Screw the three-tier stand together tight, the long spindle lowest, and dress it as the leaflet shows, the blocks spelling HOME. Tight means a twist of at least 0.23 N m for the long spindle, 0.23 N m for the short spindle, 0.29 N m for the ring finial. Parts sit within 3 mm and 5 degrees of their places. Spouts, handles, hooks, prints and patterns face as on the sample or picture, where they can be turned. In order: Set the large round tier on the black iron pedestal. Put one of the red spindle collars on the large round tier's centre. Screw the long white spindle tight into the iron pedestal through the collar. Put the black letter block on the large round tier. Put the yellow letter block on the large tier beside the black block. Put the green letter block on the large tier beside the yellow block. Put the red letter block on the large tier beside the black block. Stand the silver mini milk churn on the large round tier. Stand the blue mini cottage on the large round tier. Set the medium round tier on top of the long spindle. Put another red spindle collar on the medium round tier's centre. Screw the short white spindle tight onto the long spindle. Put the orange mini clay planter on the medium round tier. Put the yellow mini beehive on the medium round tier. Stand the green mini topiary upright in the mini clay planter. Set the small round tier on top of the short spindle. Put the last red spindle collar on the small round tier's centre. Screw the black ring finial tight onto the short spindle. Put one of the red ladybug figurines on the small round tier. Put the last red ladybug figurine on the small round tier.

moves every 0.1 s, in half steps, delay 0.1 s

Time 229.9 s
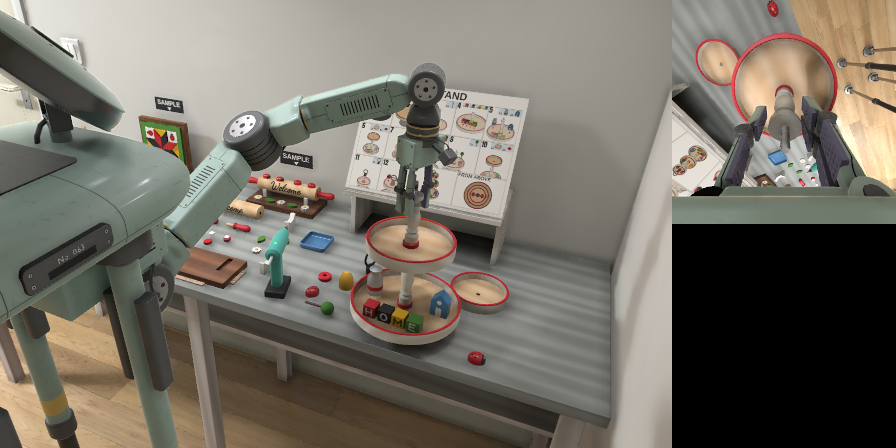C530 R542629500500600500420500440044e459601510

R500500500500390500500
R500500500500388500500e498496499
R500498500500388500500e502504501
R500500500500388500500
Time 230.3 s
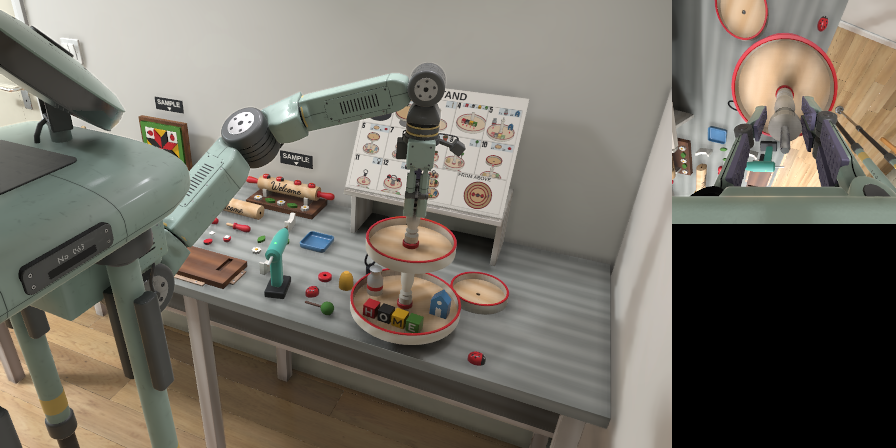C530 R542629500500600500497500400044e458599509

R500502500500388500500e499504502
R500500500501386498500e500504504
R500500500500388500500
R500500500500390500500e500502500
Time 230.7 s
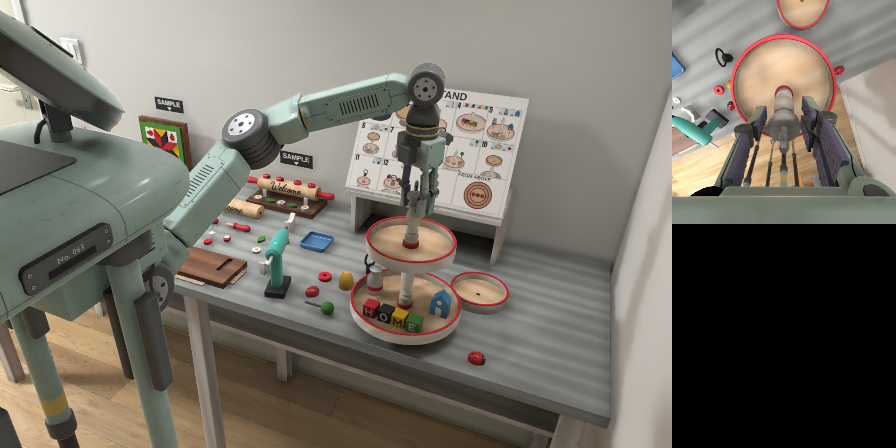C530 R542629500500600500569500428044e458600510

R500498500500388500500
R500500500500388500500
R500500500500386500500e499500502
R501500498500388500500
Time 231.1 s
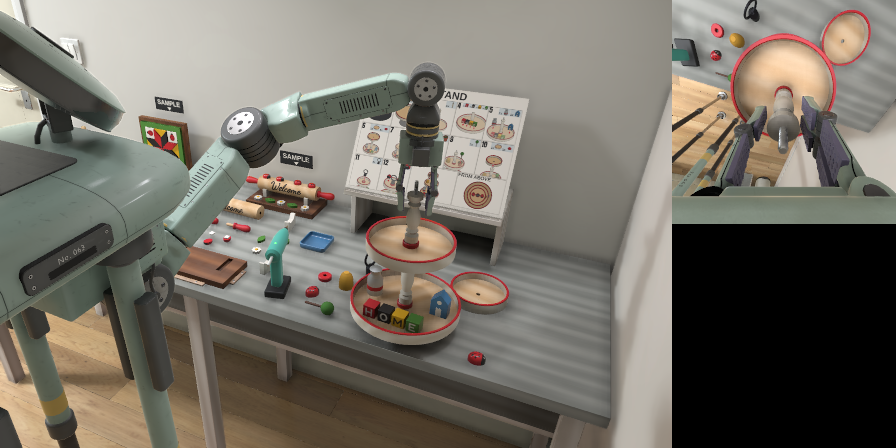C530 R542629500500600500600500499044e458598509

R500502500500388500500
R500500500500388500500e494488493
R500498500501392498500
R500498500500410500500e498498499
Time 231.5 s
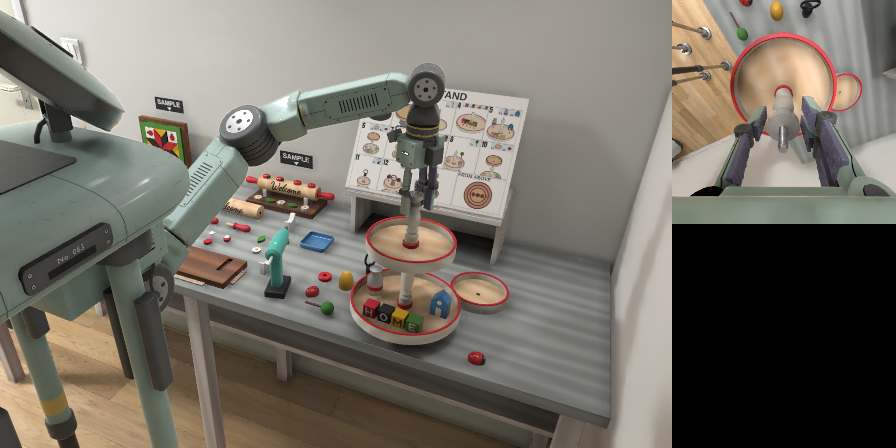C530 R542629500500600500571500570044e457597509

R499500502500436500500
R500502500500468500500
R500500500500488500500
R500500500
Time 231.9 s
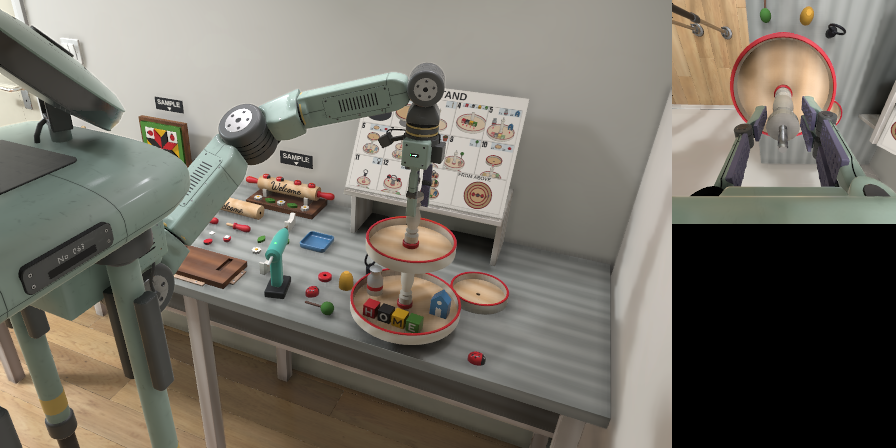C530 R542629500500600500539500592044e457597509

R500500500500500500484
hold
R500500500
hold
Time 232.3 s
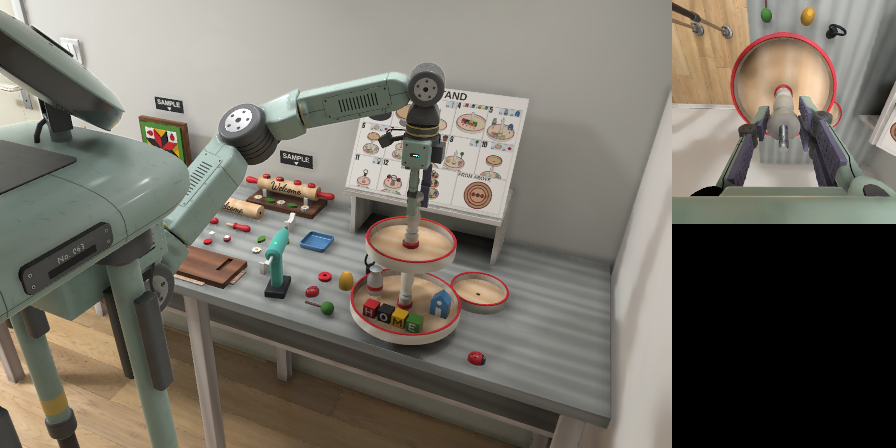C530 R542629500500600500538500592033e457597509

R499500502500504500500
R501500503500520500500
R499500502500542500500
R499500502500574500500
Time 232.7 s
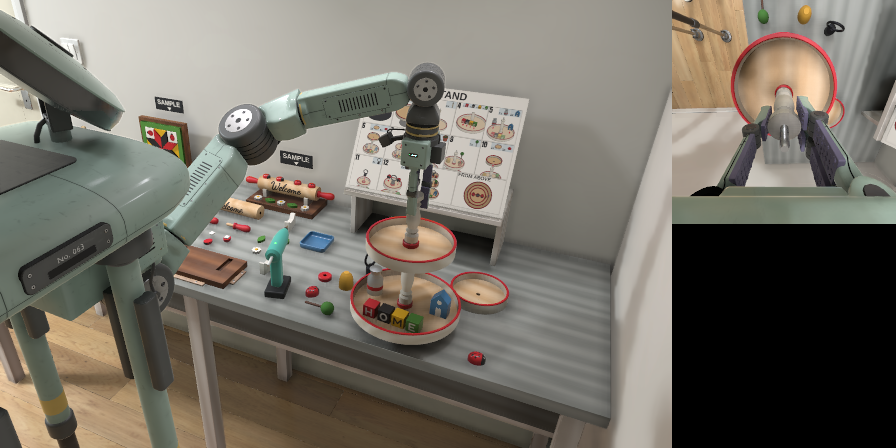C530 R542629500500600500547500588031e457597509

R500500500500598500500
R500500500500608500500
R500500500500610500500
R500500500500612500500
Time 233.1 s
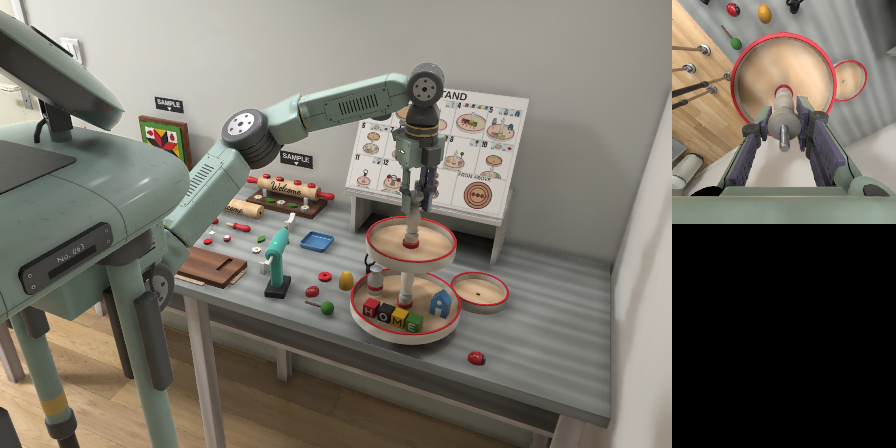C530 R542629500500600500592500539031e458600510

R502500501499606502500
R502500501499582502500
R500500500500558500500
R500500500500540500500
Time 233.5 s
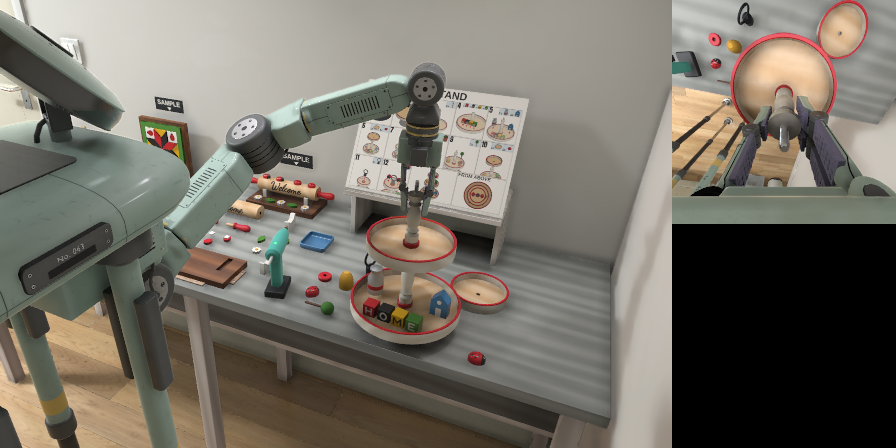C530 R542629501500600500597500474031e460603511

R501500498500538500500
R501500498500536500500
R501500498500542500500e507512503
R500500500500566500500
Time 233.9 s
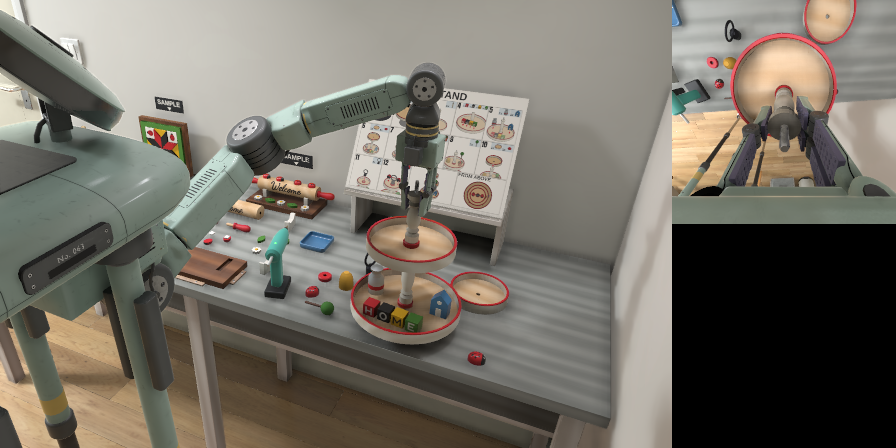C530 R542629501500600500586500449030e460604512

R500500500499592502500
R501500498499608502500
R501500498500610500500
R501502498500614500500
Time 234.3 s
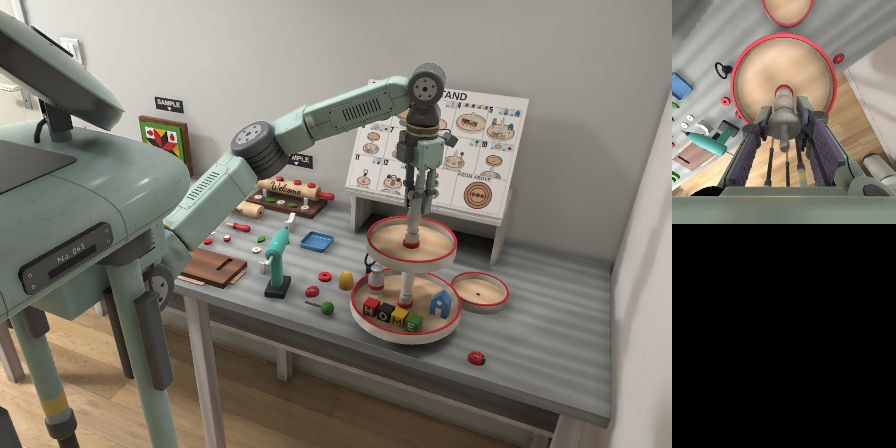C530 R542629501499600500537500407031e462607512

R498502499500612500500
R498502499500614500500
R500502500500612500500e500500500
R500502500500612500500
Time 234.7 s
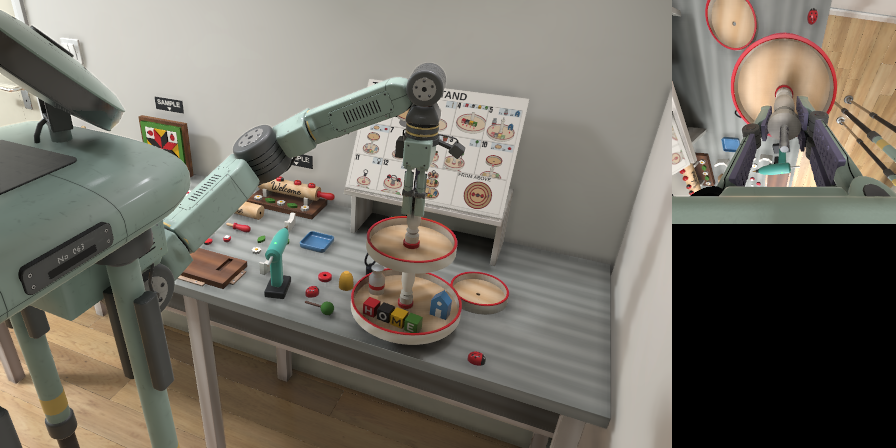C530 R542629500500600500460500409030e463609513

R498502499500612500500e497498501
R498502499500614500500
R500502500500614500500e498498499
R500502500502610501500
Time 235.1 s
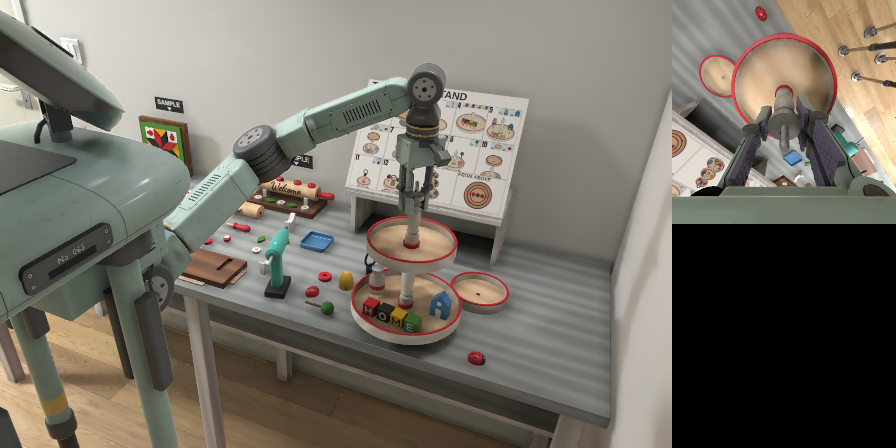C530 R543629500500600500410500456030e463609513

R497502501502610501500
R497502501500614500500e499500504
R499502502500608500500
R499502502500584500500
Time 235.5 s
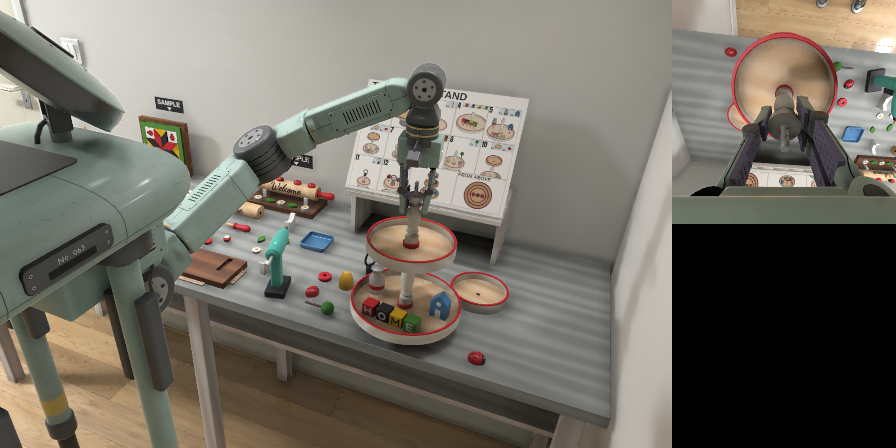C530 R542630500500600500409500542031e463609513

R500500500500500500500
hold
hold
hold
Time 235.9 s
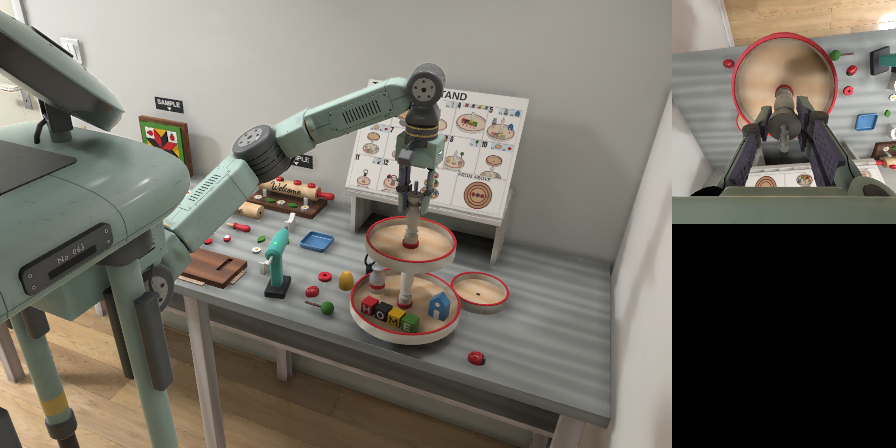C530 R542630500500600500413500550031e462609513

hold
R500500500500500500490
hold
hold
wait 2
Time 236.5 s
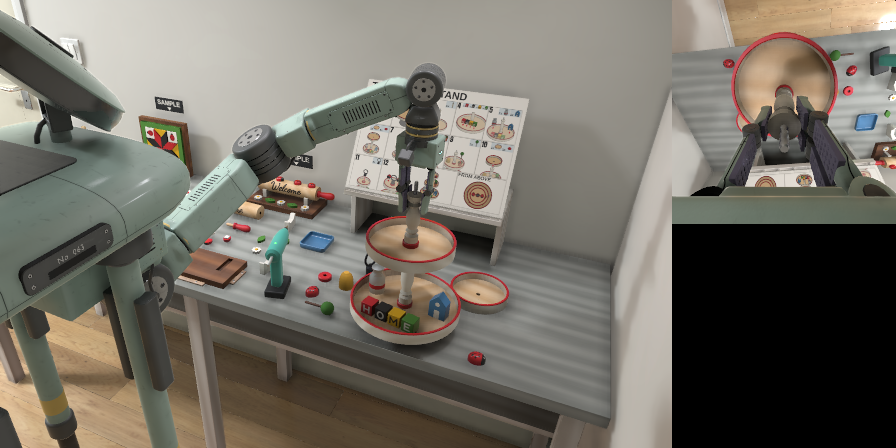C530 R542630500500600500413500550030e462609513

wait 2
R501504498
R501508498
R503514499
R502522501
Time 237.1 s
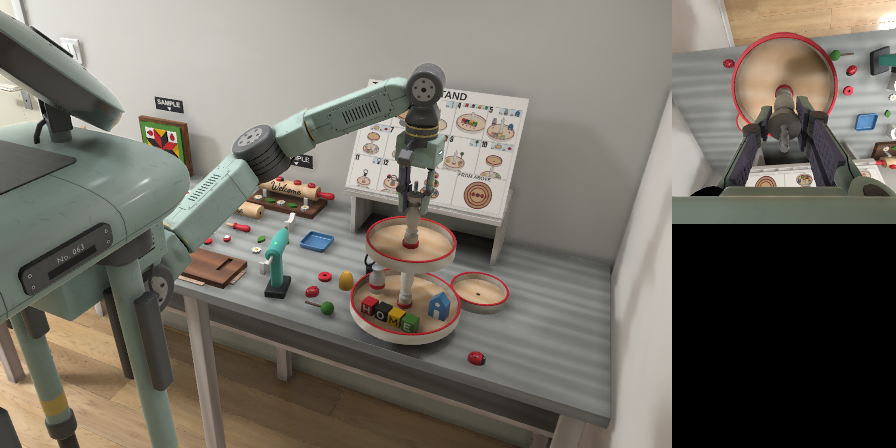C530 R542630500500600500413500550030e462609513

R502524501500504500500
R502524501500510500500
R502524501500516500500
R502524501500518500500
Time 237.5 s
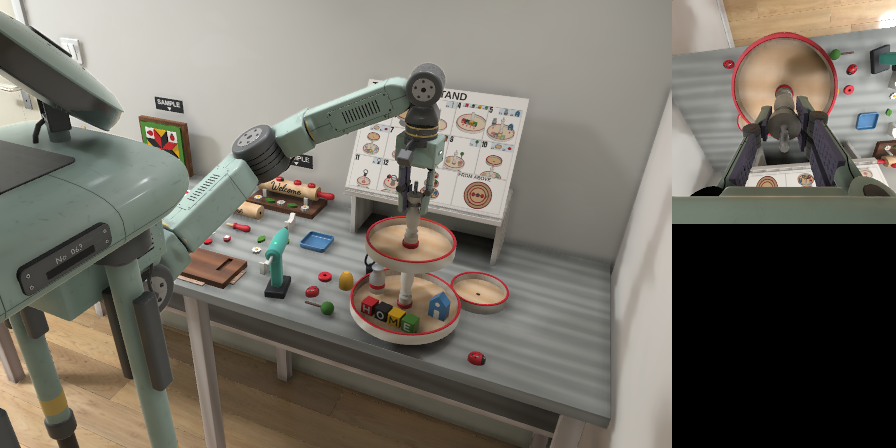C530 R542630500500600500415500552030e463609513

R502524501500514500500
R502524501500508500500
hold
R502524501
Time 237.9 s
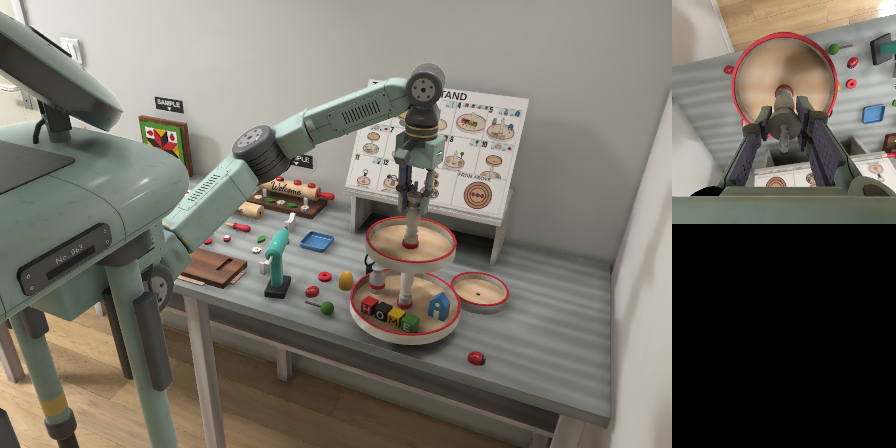C530 R542630500500600500419500559030e463609513

hold
R502526501500508500500
R504528501500518500500
R503528503500524500500
R503528503500526500500
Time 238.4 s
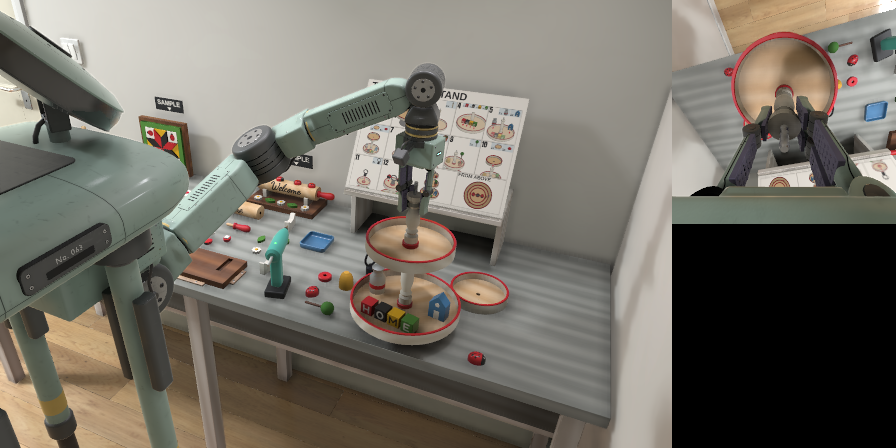C530 R542630500500600500422500563030e463609513

R503528503499520502500
hold
hold
R503528503499506502500
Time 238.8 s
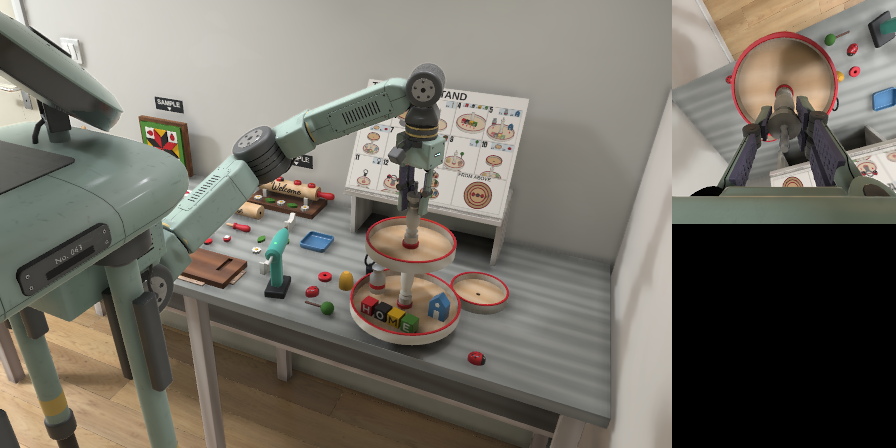C530 R542630500500600500430500572030e463610513

R503530503499514502500
R503530503499522502500
R503530503499526502500
R503530503499526502500
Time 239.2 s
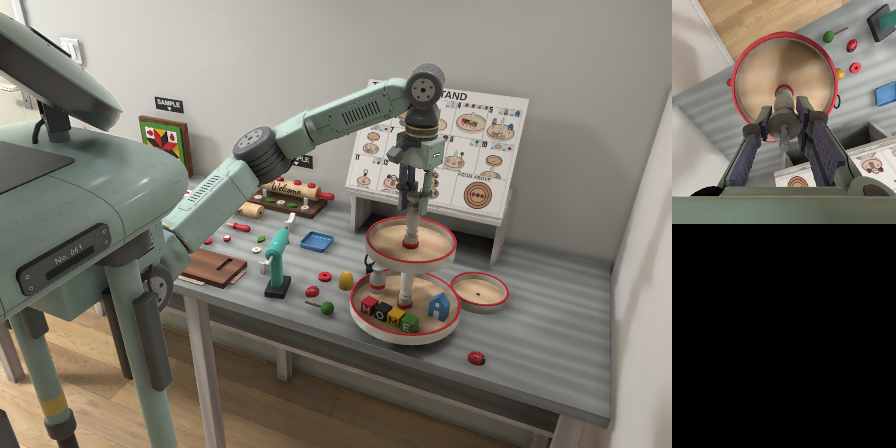C530 R542630500501600500435500576030e463610513

R503530503499518502500
hold
hold
R505532504499508502500
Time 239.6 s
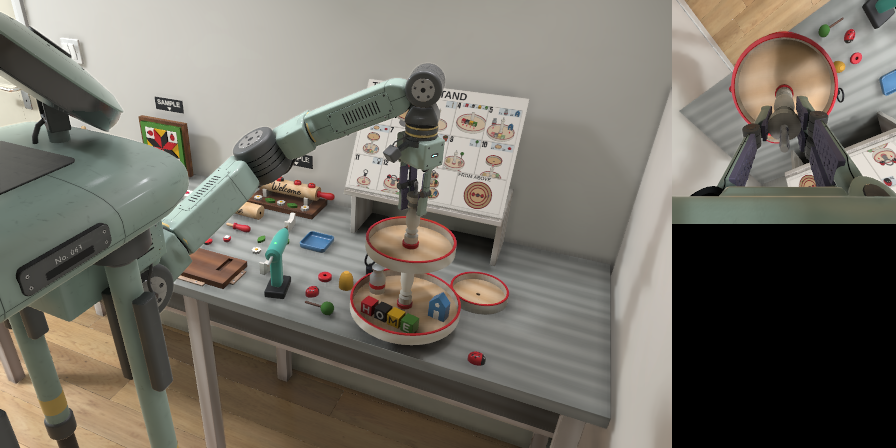C530 R542630500501600500444500583030e463610513

R505532504499512502500
R505532504499514502500
R505532504499514502500
hold
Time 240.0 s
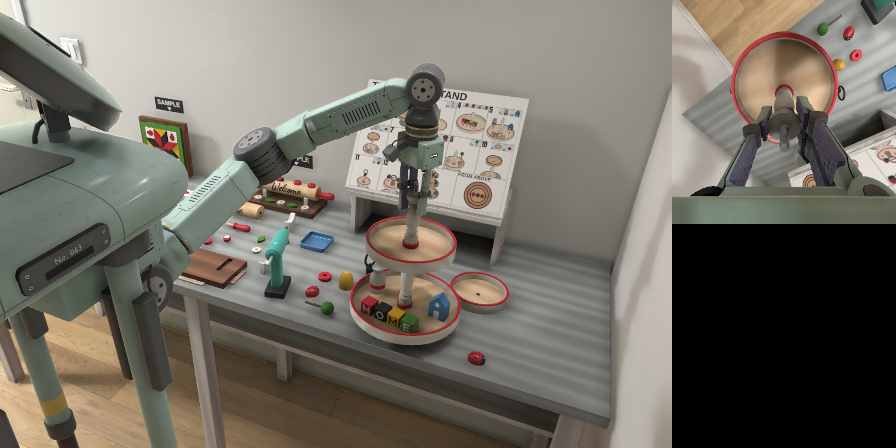C530 R542630500501600500447500585030e463610513

hold
R504504501500500500500
hold
hold
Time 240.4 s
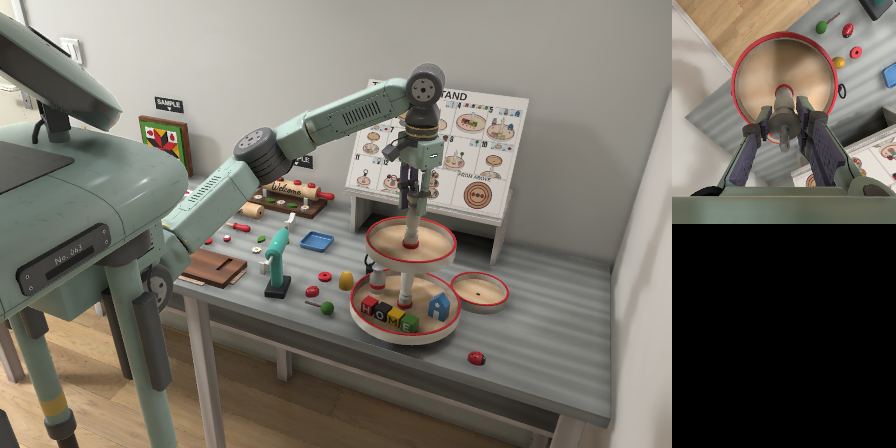C530 R542630500500600500449500586030e463610513

hold
R500500500
hold
hold
hold
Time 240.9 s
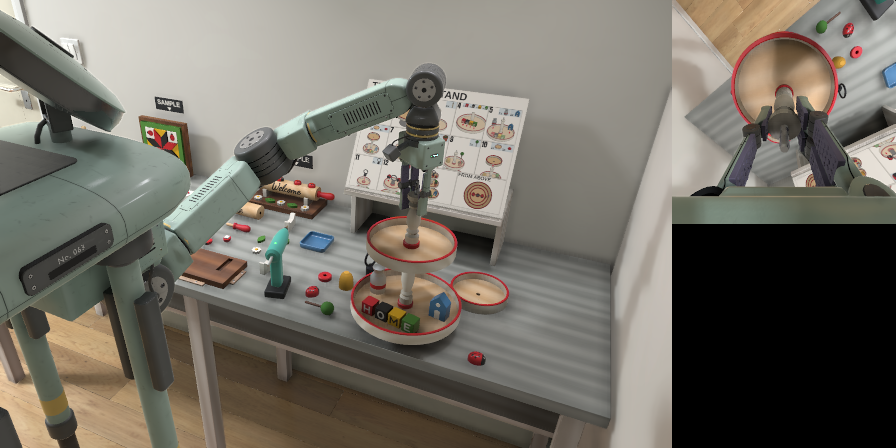C530 R543630500501600500449500586030e463610513

R500500500500500500514
hold
hold
hold
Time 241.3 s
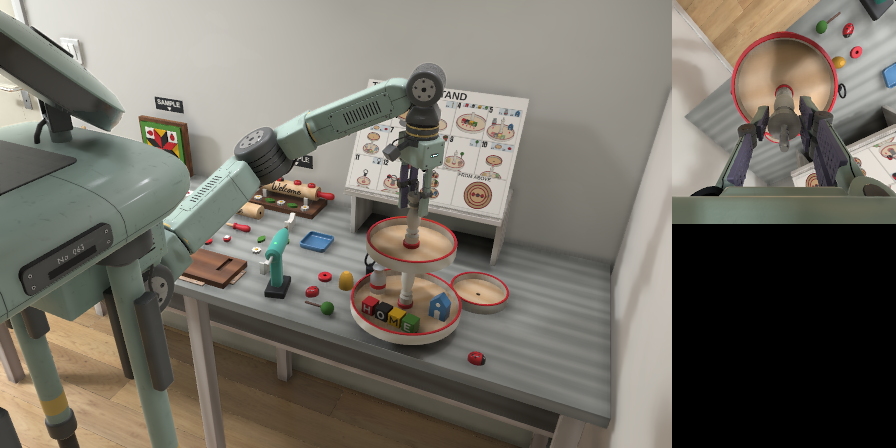C530 R543629500501600500449500586042e463610513

hold
R500502500500502500500
R501504503499504502500e497492497
hold
R501502503500502500500
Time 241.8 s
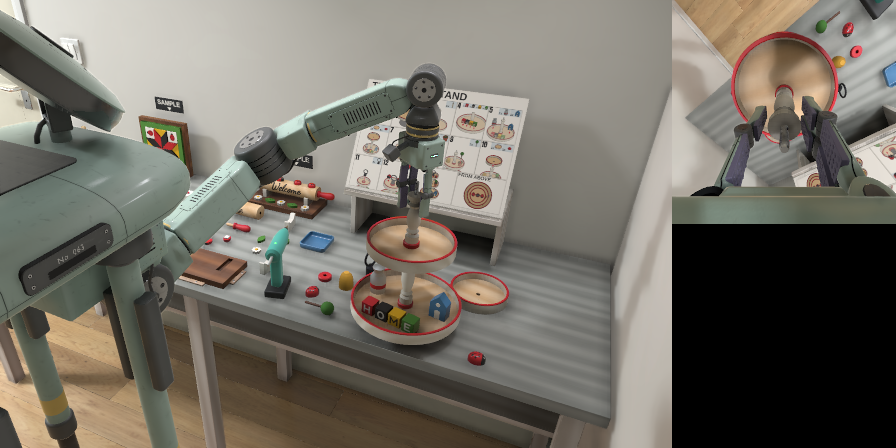C530 R543630500500600500450500587044e463609513

hold
hold
R496500499
R486500492
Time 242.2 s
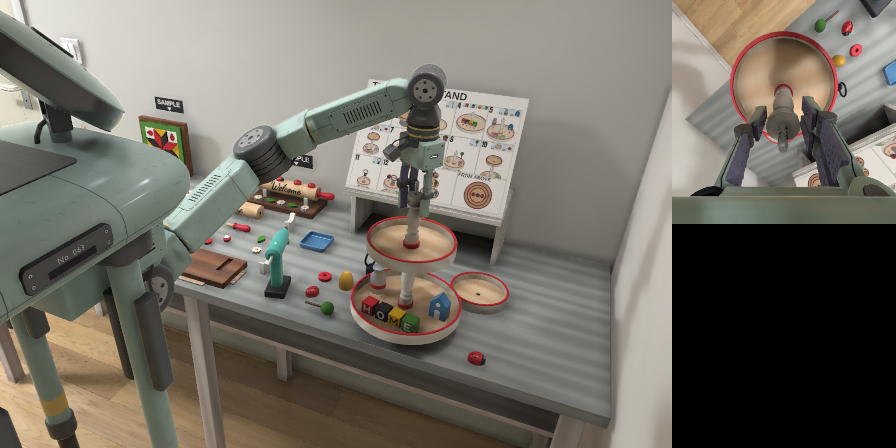C530 R543630501500600500451500587044e463609513

R470498484
R449496476500496500500
R433496474500494500500
R417504491500488500500
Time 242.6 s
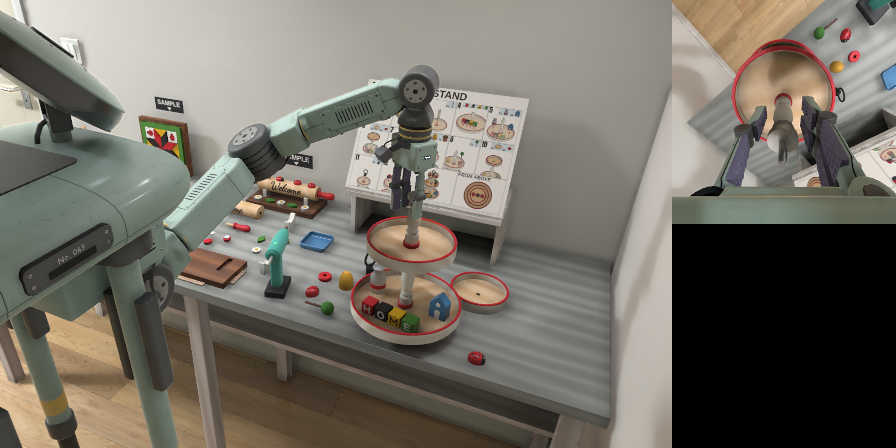C530 R537630498500600500451500587044e458609516

R407512517499482502514
R399518540497478501500
R397520550497476501500e384494543
R400522558499476502500e380490532
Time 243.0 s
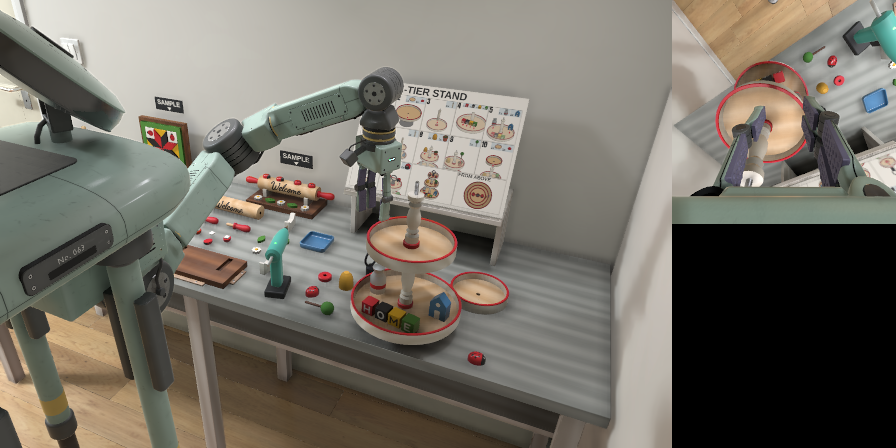C530 R519632500501600501441500581051e442610526

R401522560499478502500e387502526
R404524563497480501500
R403526567499478502500
R406524564499478502500e388500501
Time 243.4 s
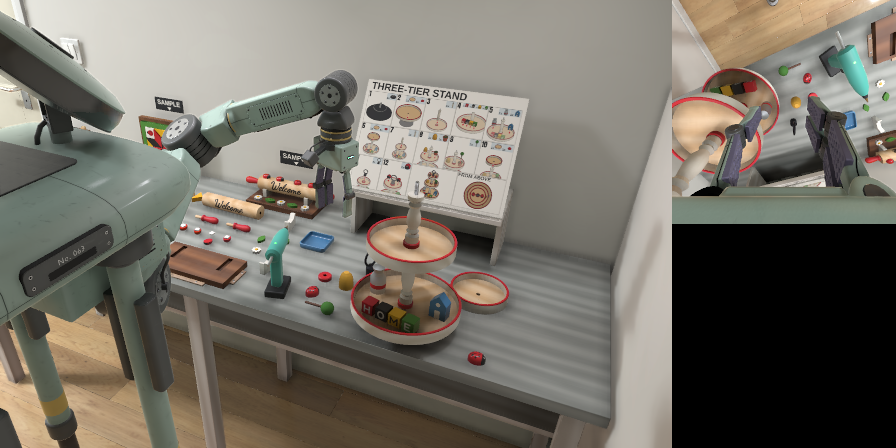C530 R499636512501600500429500571058e418611533

R404526565499478502500e383496493
R406524564499478502500e396510491
R405526566500478500500e400522491
R408526565500478500500e396504474
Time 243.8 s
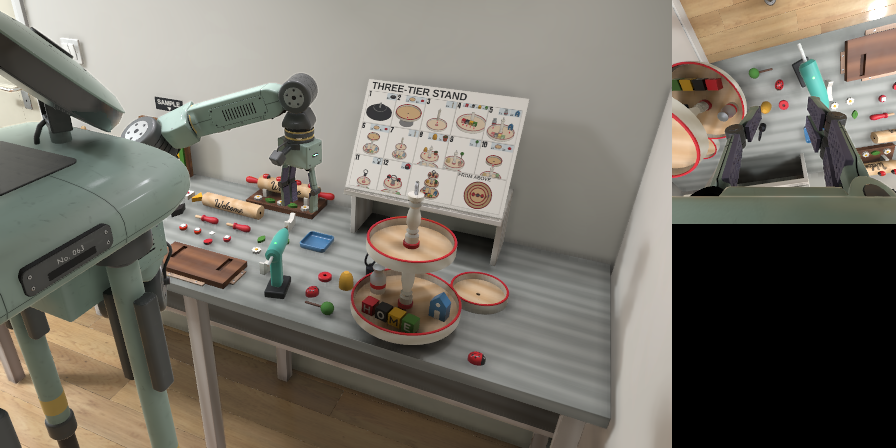C530 R479641525500600500419500559058e395613533

R407526562499480502500e405502469
R404528563501480503500e413512470
R406530564499480502500e421520471
R406530564500478500500e422502459
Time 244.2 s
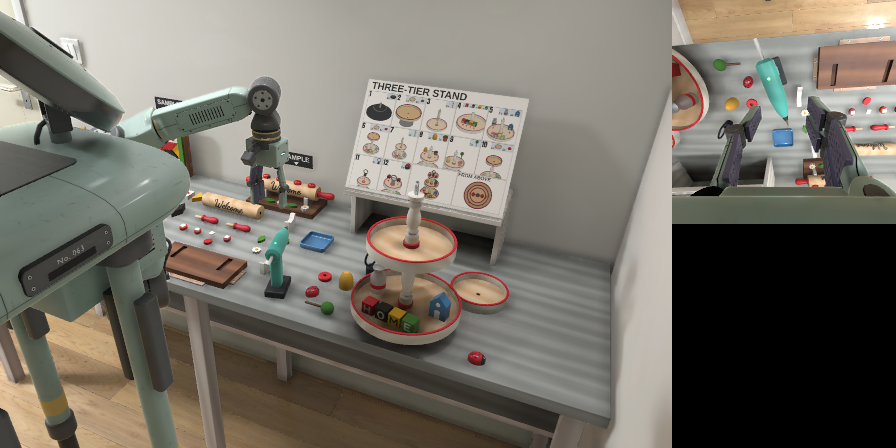C530 R460647539500600500411500546058e375615528

R406528564500478500500e429500457
R409528563502478501500e439508463
R406530564501478503500
R406532564501478503500
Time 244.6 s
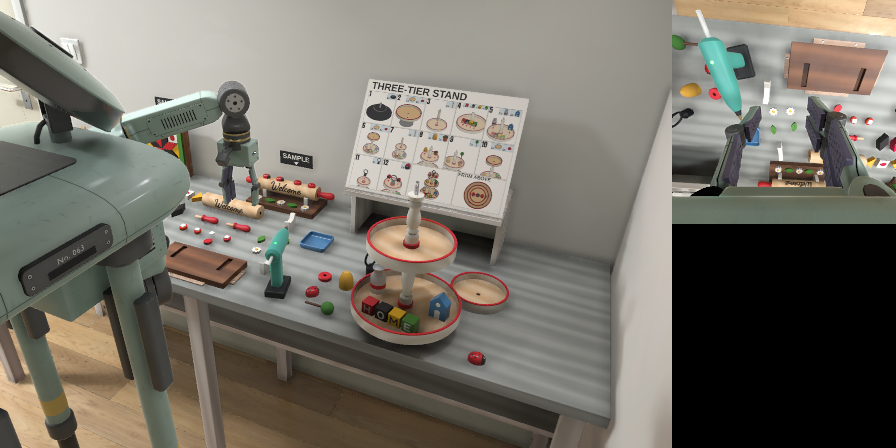C530 R441653552501600500405501532058e360617520

R406532564500478500500e457506466
R409532563500480500500e461492461
R407530562502480501500e467498468
R409532563502478501500
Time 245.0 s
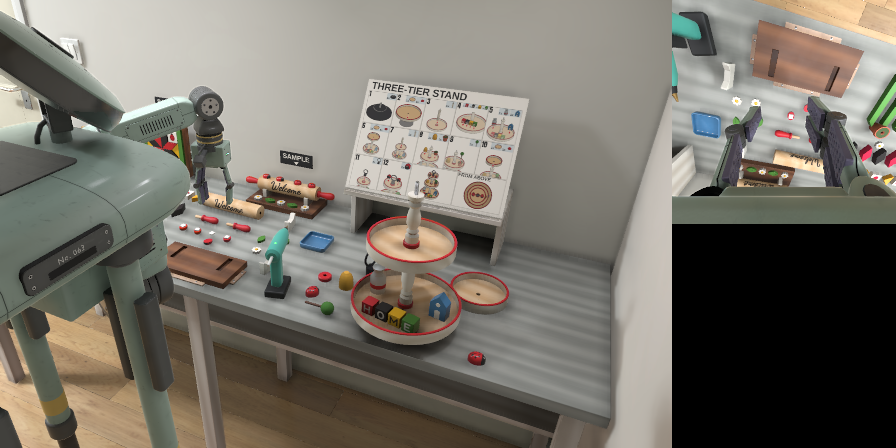C530 R424659564501600499402501518058e351619513

R406534564502478501500
R409534563502478501500
R409532561502480501500
R407534562499478502500
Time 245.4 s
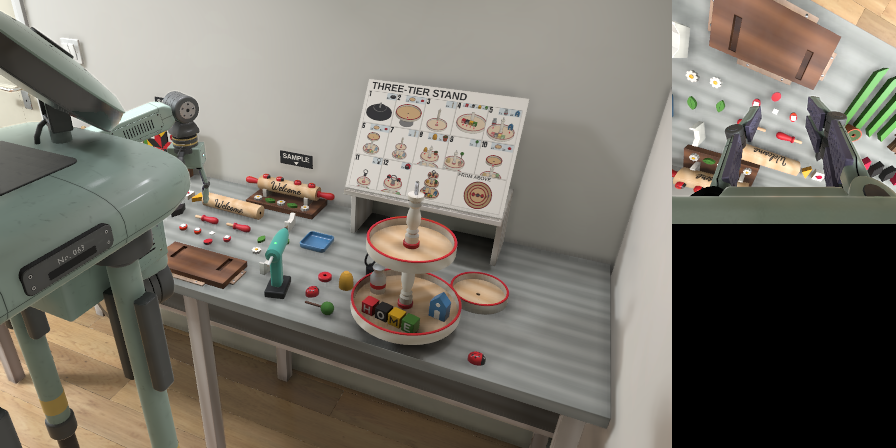C530 R403666578501600500400501502058e346623510

R408536565499478502500
R410538566502478501500
R411536562502480501500
R409536561502478501500
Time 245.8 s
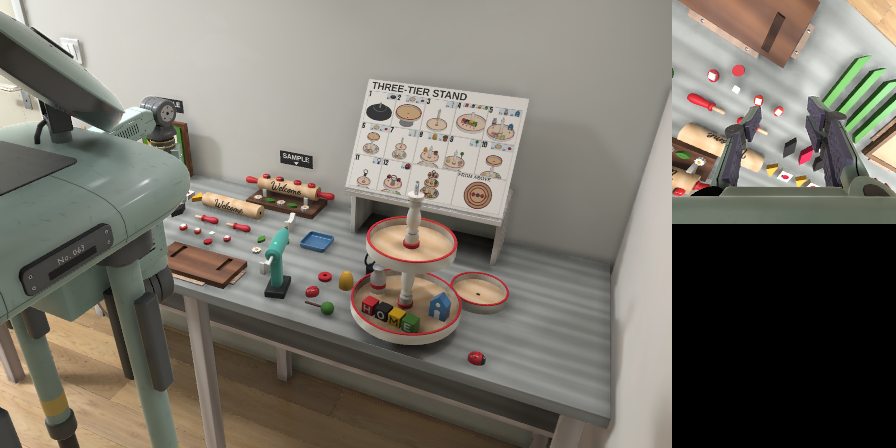C530 R384674592501600499401500486058e345628512

R414538561501478503500
R428536553502482501500
R439532545502484501500
R457526533502488501500
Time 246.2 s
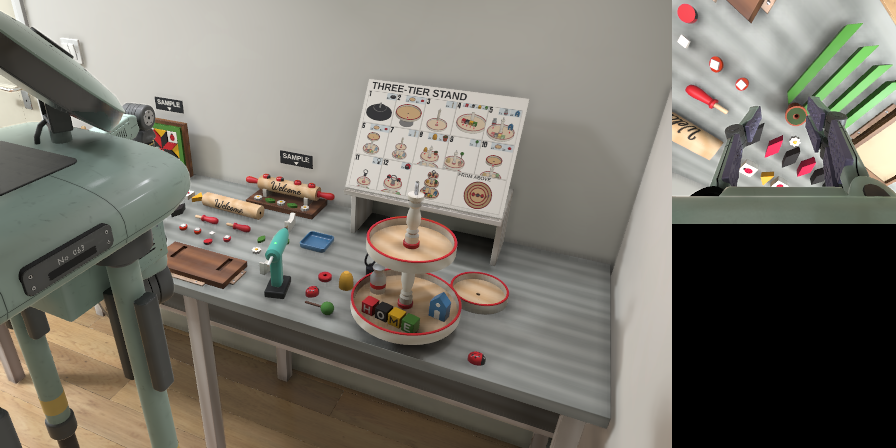C530 R366681604501600499404500472058e349632516

R477520519501492503500
R490510509
R499502504
hold
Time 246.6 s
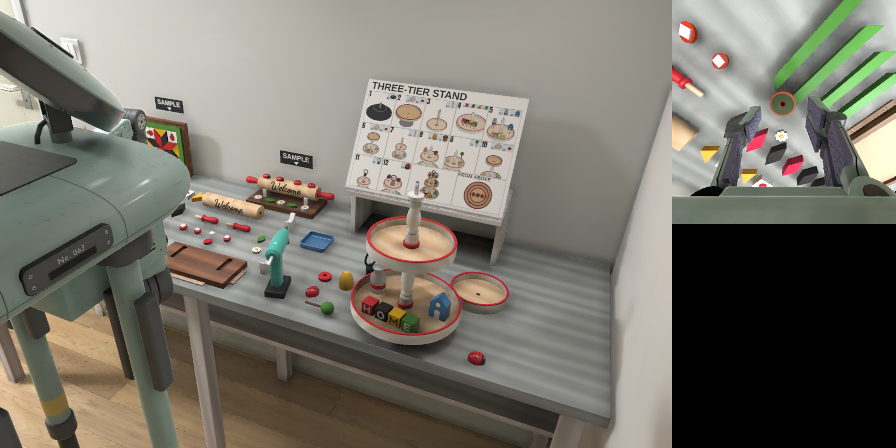C530 R359686608500600499406500465058e352635519

hold
hold
hold
hold
R504512501
